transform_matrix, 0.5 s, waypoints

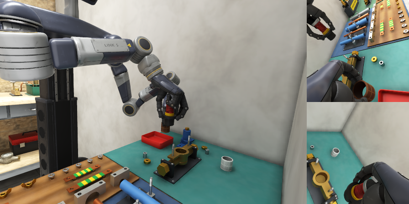R 529 41 225, 0 0 -100, 94 35 0, 41, tips 14 16 124, 24 72 125, 6 73 125, -10 43 56, -22 42 51. L 417 234 133, 0 -1 -100, -43 90 -1, 35, tips 15 -21 124, 24 -72 125, 6 -72 125, -10 -42 56, -22 -42 51. Base. Camera 757 -442 353, -52 84 -16, 84 53 5
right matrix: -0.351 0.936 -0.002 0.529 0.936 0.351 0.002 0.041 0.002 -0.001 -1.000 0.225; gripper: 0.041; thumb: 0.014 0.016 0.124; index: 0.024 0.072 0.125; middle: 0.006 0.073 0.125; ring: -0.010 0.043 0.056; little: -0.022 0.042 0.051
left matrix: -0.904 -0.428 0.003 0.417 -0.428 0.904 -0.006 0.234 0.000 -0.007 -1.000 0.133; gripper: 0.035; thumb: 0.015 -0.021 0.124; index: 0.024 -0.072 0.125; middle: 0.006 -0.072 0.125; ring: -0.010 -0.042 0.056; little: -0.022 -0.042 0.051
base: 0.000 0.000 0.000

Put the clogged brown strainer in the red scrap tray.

right matrix: -0.347 0.938 -0.002 0.529 0.938 0.347 0.002 0.041 0.003 -0.001 -1.000 0.225; gripper: 0.028; thumb: 0.016 0.038 0.120; index: 0.023 0.062 0.123; middle: 0.006 0.063 0.122; ring: -0.011 0.043 0.056
left matrix: -0.990 -0.141 -0.005 0.366 -0.141 0.990 -0.001 0.272 0.005 0.000 -1.000 0.104; gripper: 0.021; thumb: 0.016 -0.039 0.120; index: 0.023 -0.063 0.123; middle: 0.006 -0.063 0.122; ring: -0.011 -0.043 0.056
base: 0.000 0.000 0.001
